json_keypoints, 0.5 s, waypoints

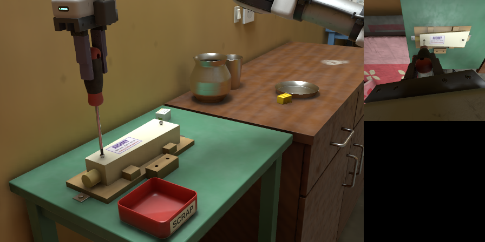R 741 328 1007, 0 0 -100, 21 -98 0, 31. Base. Camera 243 770 1179, 54 -75 -39, -82 -57 -3
{"arm": {"points": [740.7, 328.3, 1127.3, 735.5, 352.9, 1007.2, 746.4, 303.1, 1007.4]}, "base": [0.0, 0.0, 0.000]}

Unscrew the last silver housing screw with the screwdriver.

{"arm": {"points": [742.9, 325.6, 1122.3, 726.4, 337.4, 1002.3, 758.8, 311.6, 1002.4]}, "base": [0.0, 0.1, 0.000]}
